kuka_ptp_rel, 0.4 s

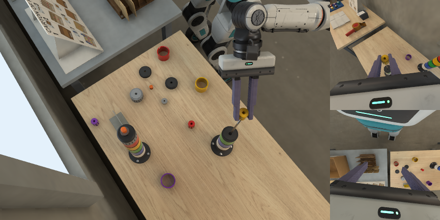R joints 128 4 -82 90 -52 99 -88, 300 53 482, 0 0 -100, 0 100 0, 128. L joints 111 99 -91 109 -130 97 69, 369 686 399, 25 65 -71, 94 -35 0, 26. Torso joints 386. Base. Camera 632 824 1132, -10 -31 -94, -91 41 -4

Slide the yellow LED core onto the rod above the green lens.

R: PTP_REL {A1 0.01, A2 -0.05, A3 0.00, A4 -0.03, A5 0.00, A6 0.00, A7 0.01}
L: PTP_REL {A1 -0.31, A2 0.19, A3 0.03, A4 -0.69, A5 -0.45, A6 -0.87, A7 -0.53}
L: GRIP(21.9)
